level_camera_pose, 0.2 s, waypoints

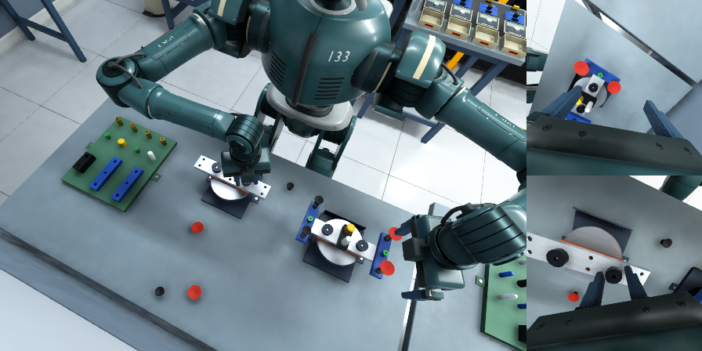R -6 655 323, 2 100 1, 99 -2 13, 36. L 310 541 97, 1 100 1, -11 1 -99, 110. Base. Camera 757, 5 89 46, 100 -6 0
R498664331502600501599498513036 L578635274501600501489501401110 B500500500

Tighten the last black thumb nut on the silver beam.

R498664331502600501584497554036
